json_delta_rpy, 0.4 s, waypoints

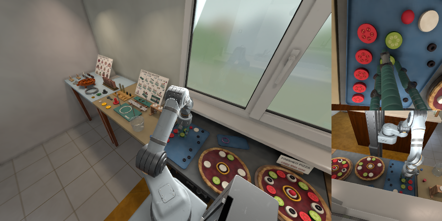R 301 -455 19, 0 1 -100, -52 -85 0, 42. Base. Camera -4 104 761, 51 -59 -63, -76 -65 0

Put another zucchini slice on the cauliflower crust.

{"arm": {"position": {"x": -13.0, "y": 2.8, "z": 32.0}, "rotation": {"roll": -0.1, "pitch": 0.0, "yaw": -0.5}}}
